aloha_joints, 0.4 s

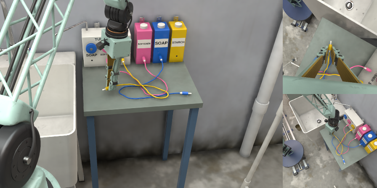R joints -36 50 105 9 30 -143, 616 454 55, -11 2 -99, 17 99 0, 13. Torso joints 204. Base. Camera -36 -528 926, 51 60 -62, 78 -62 4
[-0.622, 0.869, 1.831, 0.164, 0.524, -2.495, 0.08, 0.204, 0.000, 0.000, 0.000]

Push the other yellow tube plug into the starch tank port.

[-0.554, 0.858, 1.711, 0.180, 0.639, -2.210, 0.00, 0.204, 0.000, 0.000, 0.000]
